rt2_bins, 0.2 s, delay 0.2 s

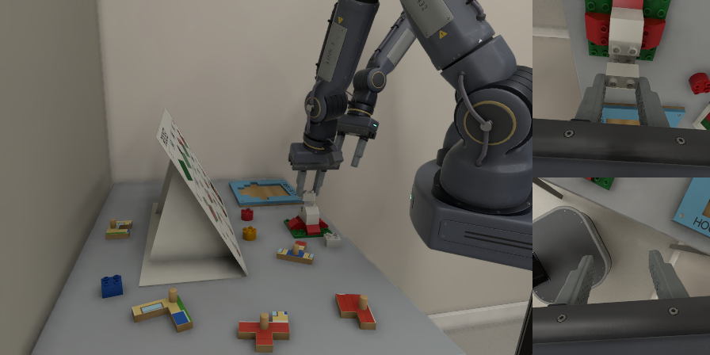R 366 -94 144, 13 32 -94, 93 -37 0, 56. L 411 69 95, 19 -25 -95, 79 62 0, 31. Base. Camera 145 879 367, 41 -87 -28, -90 -43 4

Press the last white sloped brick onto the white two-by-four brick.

0 128 128 128 128 128 128 126 128 128 126 128 128 128 255 128 128 128
